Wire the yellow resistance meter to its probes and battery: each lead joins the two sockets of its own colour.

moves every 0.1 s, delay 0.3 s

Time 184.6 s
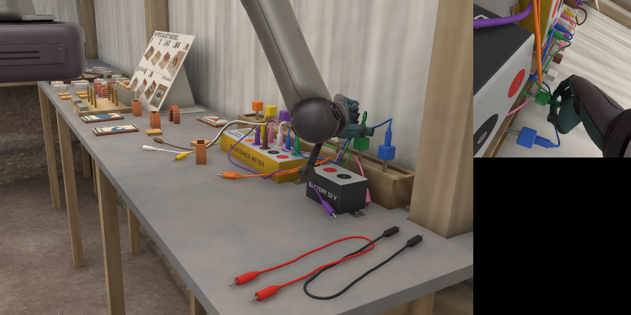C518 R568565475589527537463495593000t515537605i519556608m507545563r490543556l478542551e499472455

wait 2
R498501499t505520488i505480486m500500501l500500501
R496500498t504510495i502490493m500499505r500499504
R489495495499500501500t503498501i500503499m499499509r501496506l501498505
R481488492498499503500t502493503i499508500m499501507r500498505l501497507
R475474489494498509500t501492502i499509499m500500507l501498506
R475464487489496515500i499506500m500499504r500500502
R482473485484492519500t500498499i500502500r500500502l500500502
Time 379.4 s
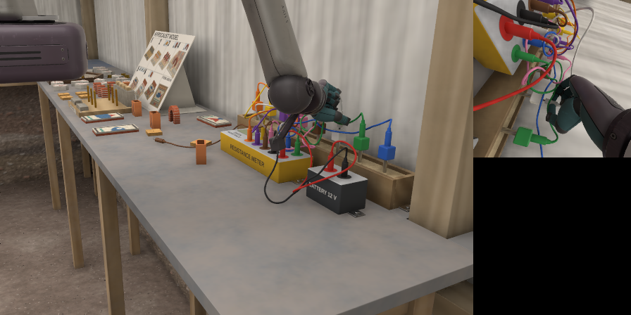C518 R560563490586541530471490595000t516537606i519556608m507545563r490543555l478542551e496459452

R499512495
R499509496
R498503499
R498500500
R498500500499500500500
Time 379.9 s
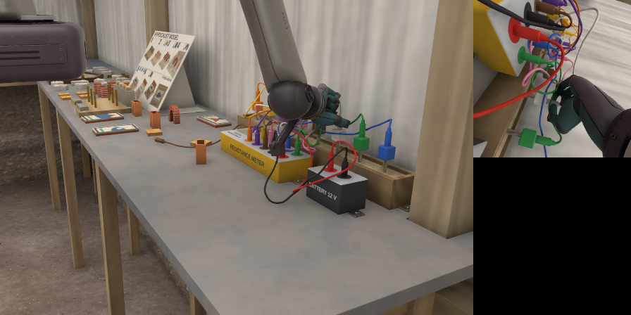C518 R559565490586540531471490595000t514537605i518557608m507545563r490543555l478542551e497461452

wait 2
Rt506522485
R496500498t505516491i504484489m500500503r499499502l501499502
R488494496499500501500t503504498i501497496m500499506r500498506l501499503
R478485494497500504500t502494501i499507500m500497509r500499506l501498507
R467468495492501511500t502492502i499508500m499499505r500498508l500499504
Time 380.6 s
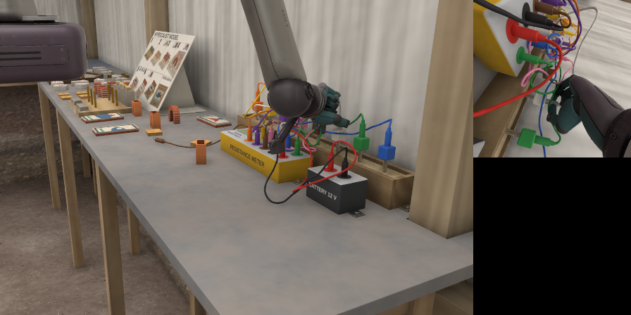C518 R559565490586541530471491595000t515537606i519556608m507545563r490543556l478542551e496460452

R460453499487503520500t502491502i499508500m499500503
R455451510487509527500t501494500i499503500m500500502l500500502
R449458520490515531500t500499499m500500502
R444468530495520532500t499502499i500499500m500500502
R442474535499522532500m500501502
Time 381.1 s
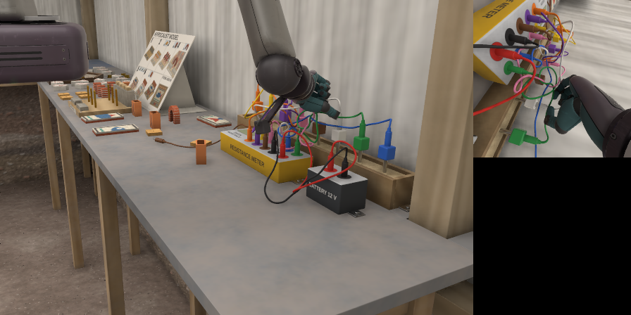C518 R549555489580555524474496596011t518528608i518565608m506543571r490540565l478540557e485438455

R439480538502522531500l500499501
R437484540503522531500
R434490542504520531500
R433494543504518530500
R433497543505516529500
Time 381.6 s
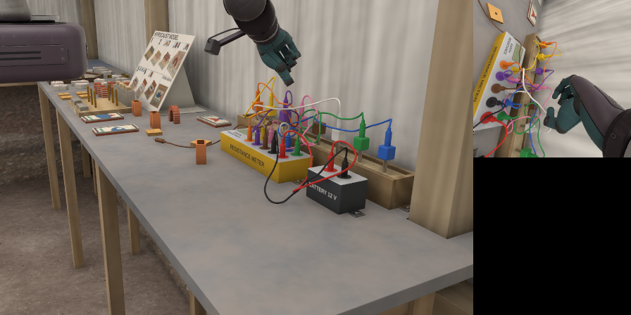C518 R525544501551586502503495600010t517529607i518565608m506543574r490540566l478540559e464418458

R432499543506515528500
R433502543507515527500
R433507542508515526500
R435518540509514525500
R439530538509512522500
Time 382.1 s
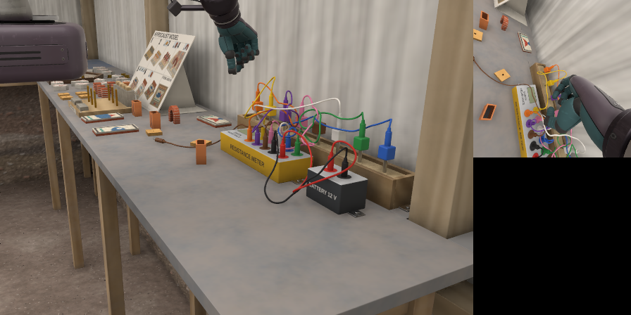C518 R493543521507600501532496595010t517529607i518565608m506543574r490540566l478539559e460415457

R447545533508510518500
R454556529507508514500
R460564524506507512500
R463567521507507511500
R467568518507508512500
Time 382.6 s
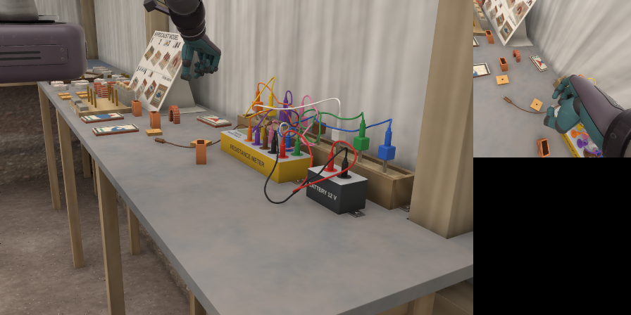C518 R469554536480597512547499588010t517529607i518565608m506543574r490540566l478539559e463425475

R472568515508509512500
R478559511507509511500
R484547507507507509500
R490528503
hold
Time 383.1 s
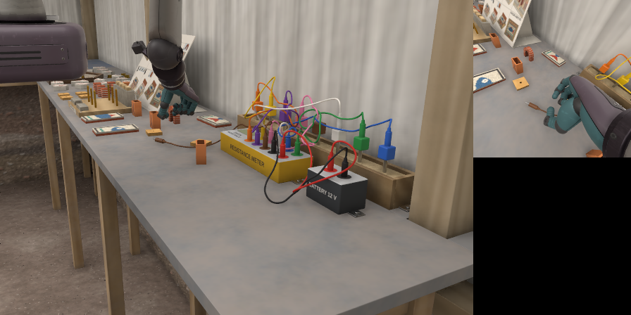C518 R455581545465591524557500582010t517529607i518565608m506543574r490540566l478539559e471453493

R498504499501501501500
R499500499
hold
hold
R495503505
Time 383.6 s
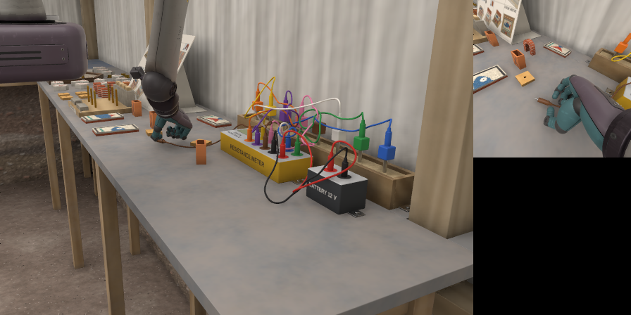C518 R451591547461587530561500579010t517529607i518565608m506543574r490540566l478539559e474463494

R491507510e491508512
R490512511e490513514
R493514508
R496511503
R498506501
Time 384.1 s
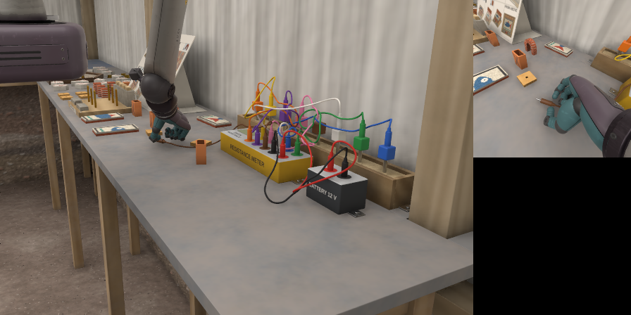C518 R449593549461587530561500579010t517529607i518565608m506543574r490540566l478539559e472465497

hold
hold
Rt500504500i500495500
hold
hold
Rt500502501i501496501
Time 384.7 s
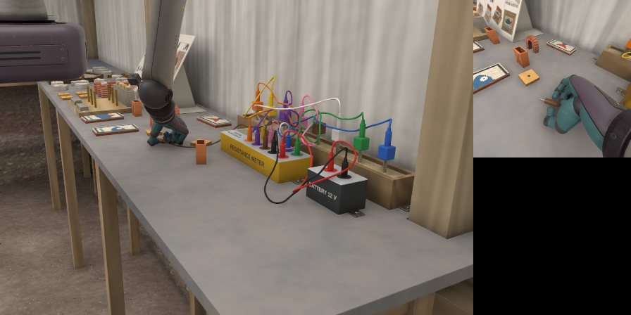C518 R448596551461587531561500579009t517529606i518564607m506543574r490540566l478539559e472468499

Ri500496501
Rt499502501i500496501
Rt500499500i500499500
Rt500506496i501493496m500500499r500500499l501500499
Rt501514492i503486491m500500497r500500497l501500497
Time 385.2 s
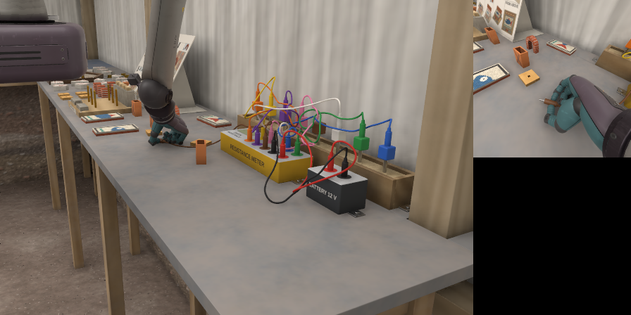C518 R448596551461587531561500579002t518533606i518558608m506543574r490540566l478539559e471468499

Rt502521488i504481487
R499499498m500500497r500500497l501500497
R499493498i504482488m500500497r500500497l501501498
R499486498499500499500m500500497l501501498
R500477498497500496500t502518489i504483489m500500497r500500497l500500498
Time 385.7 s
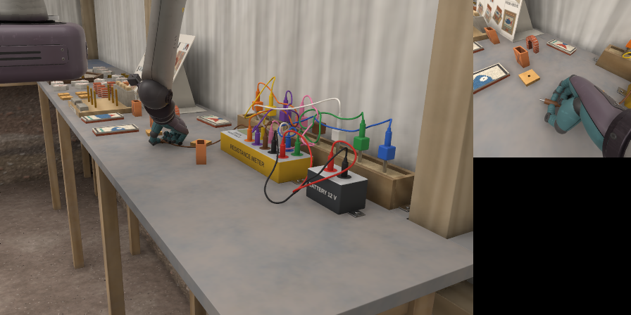C518 R448596551461587531561500579000t518535605i519556607m506544571r490540563l479539556e471468499

R499473499495500494500t501513492i503487492m500500497l500500498
R500478499496500494500t501509495i502491495m500500497r500501497l500500498
Rt501508496m500500497r500501497l500501498
Rm500500497
Rm500501498r500501498l500501499
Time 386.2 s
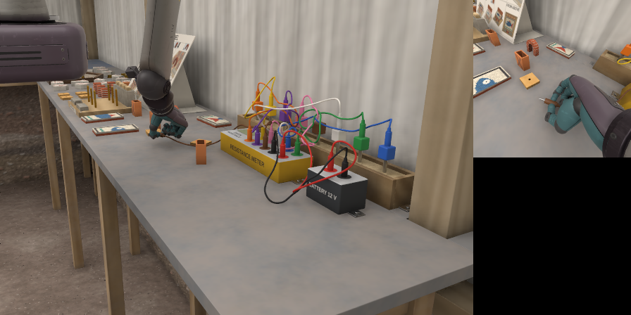C518 R448588551465590527561500579000t518535606i519556607m507544566r490540559l479540553e466458500

hold
R499499499
R501492498498499498500m500501499r499502500l500501500
R505481497496496494500
R513464494493491489500
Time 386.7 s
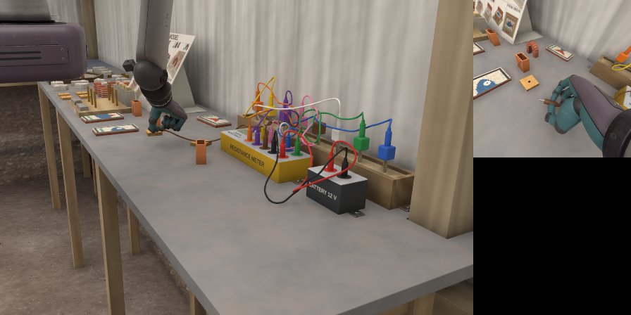C518 R448587550466590526561500579000t518535606i520556607m507545563r490541556l478541551e465456500

R521448491490487485500
R528437489489485482500
R535433487489485480500
R540433486490485479500t501510495i501490495r500500499
R543433486491485479500t501512493i501488493
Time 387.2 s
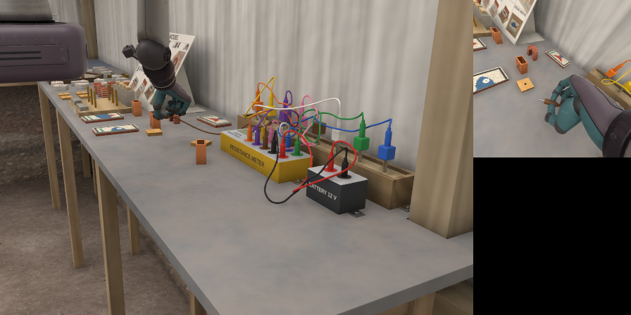C518 R455573548478597514551499586001t518535606i520556607m506545562r490543556l478542551e456439495

R545434485492485479500t501509495i501491495
R547436484493485479500
R550442481494485477500
R556451478495484476500
R562464473496483474500
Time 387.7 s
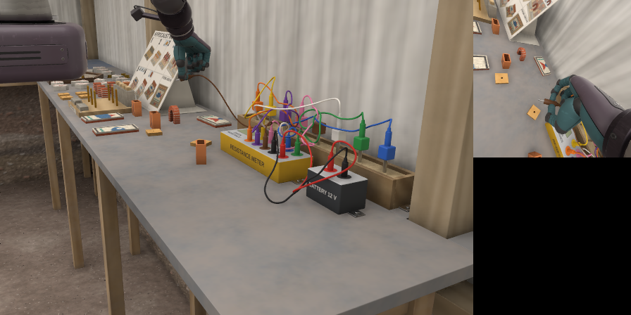C518 R474546542507600500531498595001t518535606i519556607m507545562r490543556l478542551e446417478

R567478469497483474500
R570489466499483474500
R571495464500483474500t501510495e518508500
R570498463502483474500e524513504
R569500463503483473500e530518504
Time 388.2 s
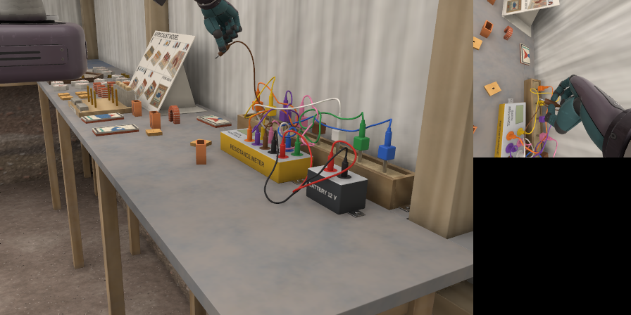C518 R504531531545589502504496600001t518535606i519556607m507545562r490543556l478542551e447412466

R569504462504483474500t501509495e540524502
R568510461505482474500
R566519460507482476500
R561529460508482477500
R549541465508485480500
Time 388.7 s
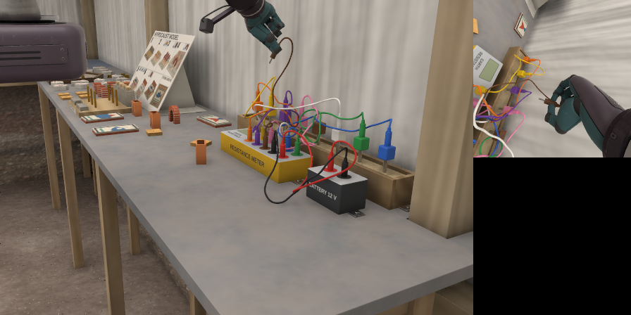C518 R534532517572567521477495597001t518535606i519556607m507545562r490543556l478542551e461419467

R532554473507489483500t501511494i502490494
R515558483506493487500t501509496i502492496
R503553491505497491500
R498538496503499494500
R497521498t501510495i501490495
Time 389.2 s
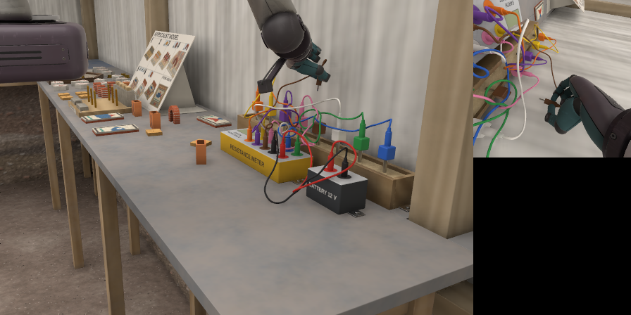C518 R551550506580544540458494591001t518535606i519556607m507545562r490543556l478542551e485444465

hold
hold
hold
hold
R499504500502500499500
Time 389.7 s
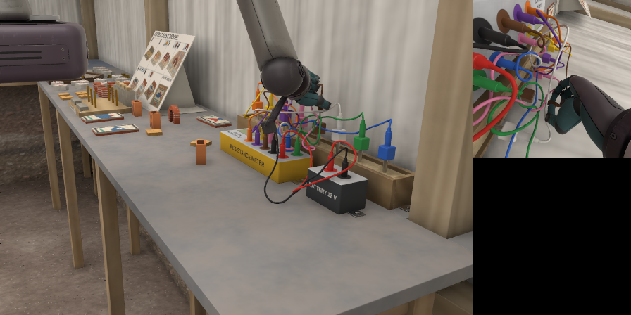C518 R551558506582540541458494590001t518535606i519556608m507545562r490543556l478542551e490453465

R499508500503501498500
R499512500
R499512500502500499500
R499509500
hold
Rt502513494i502488493
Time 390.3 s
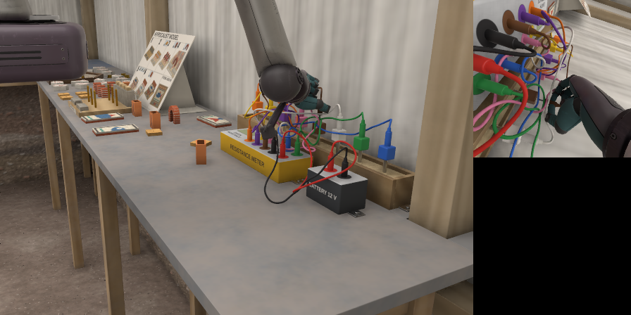C518 R551561506583538541458492591001t518535606i519556608m507545562r490543556l478542551e492457465

Rt502515492i502486491
Rt503517491i503485490
Rt503519489i504483489
R500503498t504523485i505479484
R500507498t504524484
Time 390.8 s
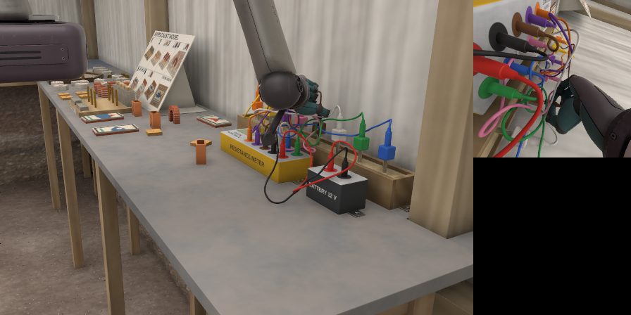C518 R550562506582538542458491590000t517535606i519556608m507545562r490543556l478542551e492459464

R500510497i505478483
R500513497
R500514496
R499515495
R499513495
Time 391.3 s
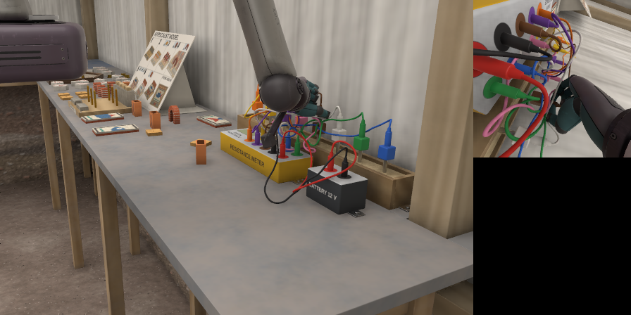C518 R551563506582537542458491590000t516536606i519556608m507545562r490543556l478542551e493461464

hold
R499508497
R498503499
R498500500
R498500500
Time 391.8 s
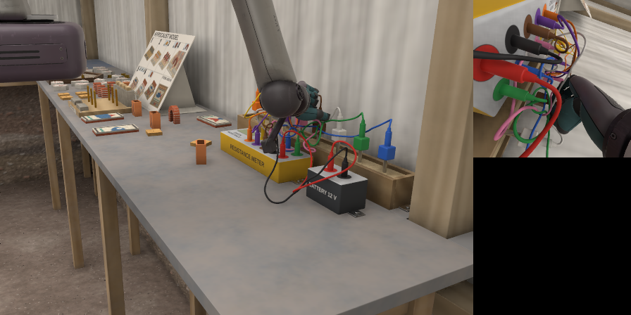C518 R551565506583537543458491590000t513537605i518556608m507545562r490543556l478542551e494463464

R498500500
hold
hold
R498501499t505520488i504480486m500499501r500500501
R496500498t503506498i501496496m500499505r500499504l501498502
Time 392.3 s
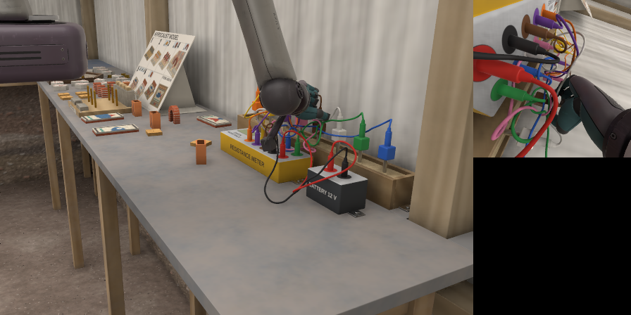C518 R551565506582538542458491590000t515537606i519556608m507545562r490543556l478542551e493461464

R489495495499500501500t500487503i498516501m500499508r500498508l501498506
R480486491497500503500t501479502i497523501m500501508r500499506l501498507
R473469489492500508500t500477501i496525501m500500506l500499505
R469452487487499512500t501482499i497518499m500499504r500500502l500499503
R465441486488499513500t500494500i499505500r500500502
R461438484491500512500t500501500i500498500
R455441483495500510500t500503500i501495501r500500501
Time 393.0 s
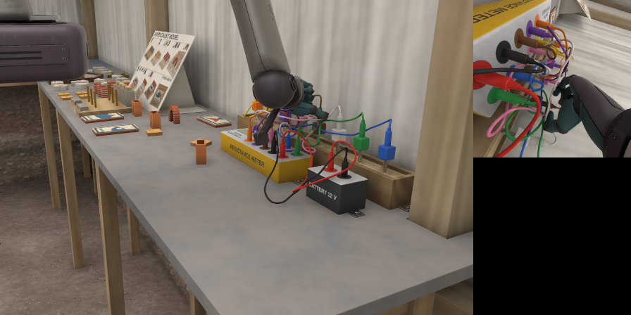C518 R543557503579546540458495591035t515513608i515582609m507544573r490541564l478539559e488448465

R451446482498500508500r500499501
R443457480498500509500
R437468478496499510500
R432482476494499512500
R430494475492499513500
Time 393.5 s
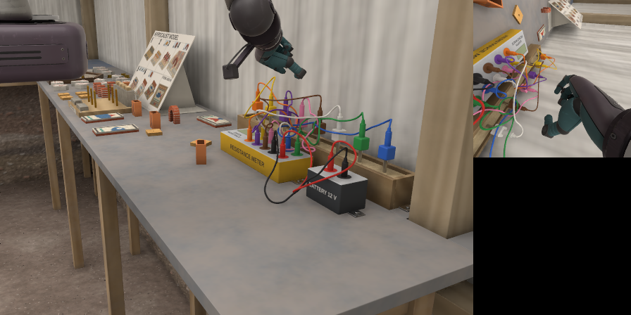C518 R525535496572560535458497591032t516514608i516579609m507543574r490540566l479539559e467421460

R431505476491500515500
R436513478491500515500
R448515481492500513500
R461514486494500510500
R476509491496500506500
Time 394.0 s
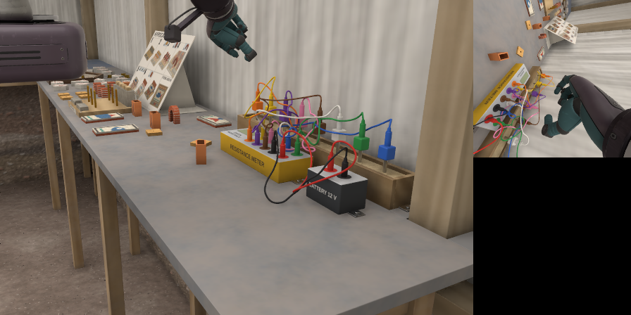C518 R499532487561574529458498591032t516514608i516579609m507543574r490540566l479539559e451409454

hold
hold
R499500499
hold
hold
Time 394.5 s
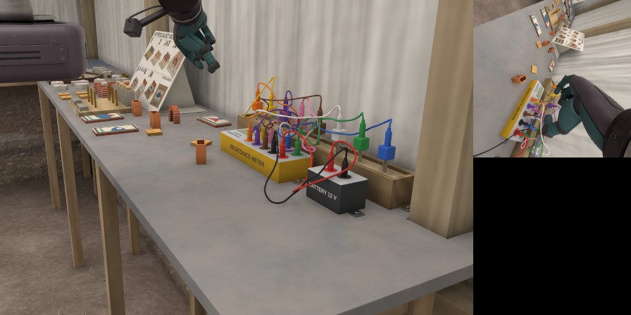C518 R486537482552582524458500591032t516514608i516579609m507543574r490540566l479539559e450408454

hold
hold
hold
hold
hold
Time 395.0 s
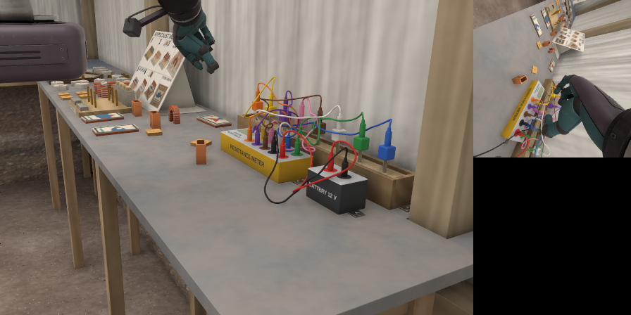C518 R486537482552582524458500591032t516514608i516579609m507543574r490540566l479539559e450408454

hold
hold
hold
hold
hold
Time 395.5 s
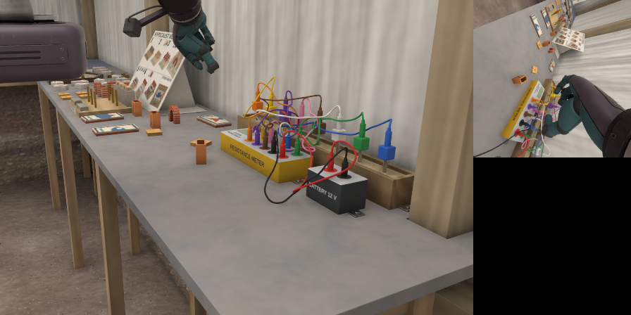C518 R486537482552582524458500591032t516514608i516579609m507543574r490540566l479539559e450408454

done
